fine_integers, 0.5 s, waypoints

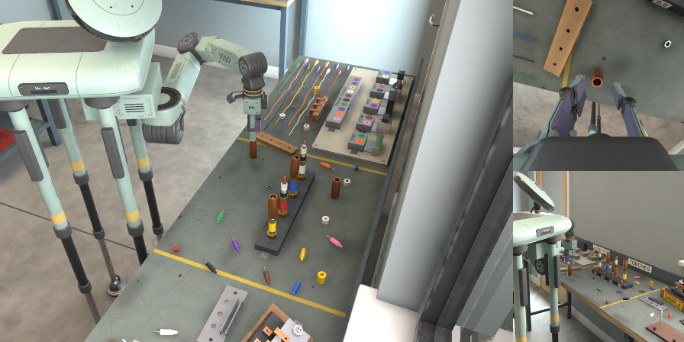R 514 43 959, 0 0 -100, -15 -99 0, 44. Base. Camera 444 -1230 1854, 5 76 -64, 100 -6 0
51385,4275,95876,31290,-2415,7,4428,0,0,0

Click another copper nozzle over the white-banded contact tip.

51424,4447,89953,31346,-2408,53,4428,7,-1,0
